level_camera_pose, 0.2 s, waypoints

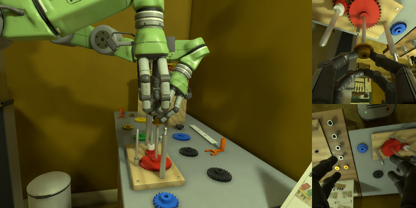R -5 71 403, 9 100 2, -15 0 99, 100, tips 18 -58 146, 18 58 146, -18 58 146, -18 -58 146. L 7 144 548, -48 81 -32, 56 0 -83, 18, tips 18 16 146, 18 -18 146, -18 -7 143, -18 6 143. Base. Camera 335, 1 20 98, 100 -5 0
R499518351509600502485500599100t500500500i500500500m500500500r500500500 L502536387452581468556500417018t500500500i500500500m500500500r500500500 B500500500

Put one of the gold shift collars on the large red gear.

R499518351508600502485499599099i500500501m500500501r500500501 L502538387452582468556500417004t500490496i500515495m500503499r500497499
